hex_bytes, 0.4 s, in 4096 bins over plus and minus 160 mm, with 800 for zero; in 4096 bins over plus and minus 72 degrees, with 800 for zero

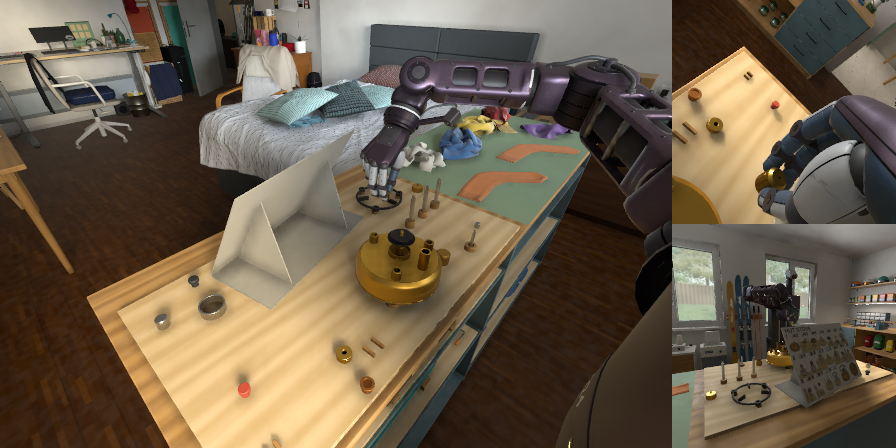R 87 303 531, -1 100 0, -66 0 -75, 7, tips 13 28 104, 21 50 105, 5 46 105, -9 36 47, -18 35 42. Base. Camera 573, -1 58 82, 100 1 0

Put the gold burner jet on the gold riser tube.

80B8097F9800800800FFF8008008008008008008008008008008008008008008007B36487AB
